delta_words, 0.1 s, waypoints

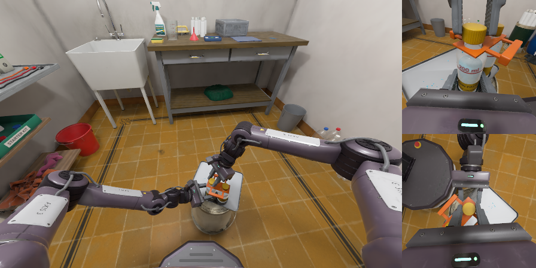R 54 587 296, -36 91 -19, -47 0 88, 30. L 52 688 294, 86 39 32, 35 0 -94, 49. Base. Camera 1150, 0 70 72, 100 0 0

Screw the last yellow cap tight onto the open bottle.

R down 4 tipleft 1 close 8 L up 1 tipaway 0 close 3 B500500500
